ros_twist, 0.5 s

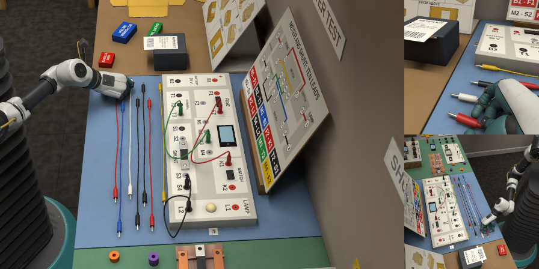R 369 -324 -3, 48 25 -84, 49 -87 2, 8, tips 18 31 106, 18 64 108, 6 43 74, -10 40 66, -21 39 60. Base. Camera -711 -1221 1131, 63 34 -69, 50 -87 3

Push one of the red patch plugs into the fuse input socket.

twist: {linear: {x: 0.000, y: 0.000, z: 0.000}, angular: {x: 0.00, y: 0.00, z: 0.00}}
gripper: {position: 0.000}
thumb: {thumb_x: -0.001, thumb_y: 0.012, thumb_z: -0.002}
index: {index_x: 0.002, index_y: -0.016, index_z: 0.001}
middle: {middle_x: 0.000, middle_y: 0.000, middle_z: 0.000}
ring: {ring_x: 0.000, ring_y: 0.000, ring_z: 0.000}
little: {little_x: 0.000, little_y: 0.000, little_z: 0.000}
cmd_vel: {linear: {x: 0.000, y: 0.000}, angular: {z: 0.000}}
